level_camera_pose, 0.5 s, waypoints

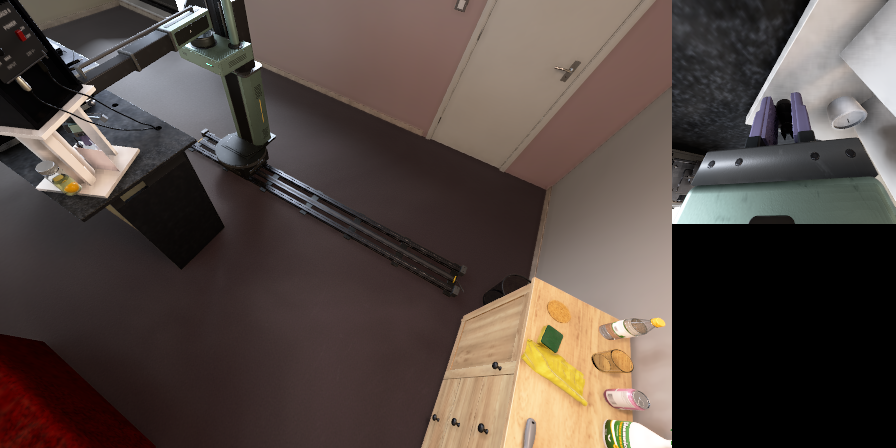R -1063 906 965, -6 99 -13, 60 -7 -80, 20. Base. Camera 1937, 7 84 53, 100 -8 0
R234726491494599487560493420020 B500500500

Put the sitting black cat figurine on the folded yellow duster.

R256726534498599486578492438014
